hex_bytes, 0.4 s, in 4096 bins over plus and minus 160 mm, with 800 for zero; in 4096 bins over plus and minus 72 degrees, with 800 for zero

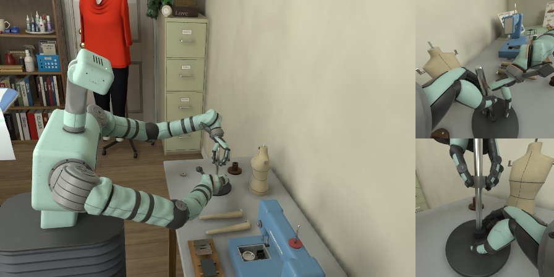R 83 832 1289, -26 70 67, 88 -12 46, 46, tips 13 10 105, 18 69 105, 4 69 105. L 84 732 1297, -27 84 -48, -87 1 50, 16, tips 18 -24 104, 17 -52 105, 3 -54 105. Base. Camera 860, 2 43 90, 100 -6 0

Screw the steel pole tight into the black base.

7FA7FE8088008008007648008008008008008007F28047FB7F87FB7F16B88059E1FFF7E87FE80580D7F18018018067F47FC7FF800
